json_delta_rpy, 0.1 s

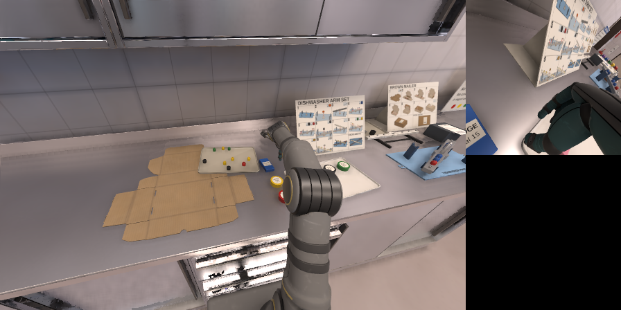R 578 -211 85, 13 3 -99, 34 -94 2, 15, tips 13 20 104, 13 59 105, 5 36 63. Base. Camera 25 141 565, 78 -16 -61, -20 -98 0

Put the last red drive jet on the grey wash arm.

{"arm": {"position": {"x": 6.4, "y": 15.5, "z": -2.8}, "rotation": {"roll": -0.5, "pitch": 0.9, "yaw": 3.3}}}
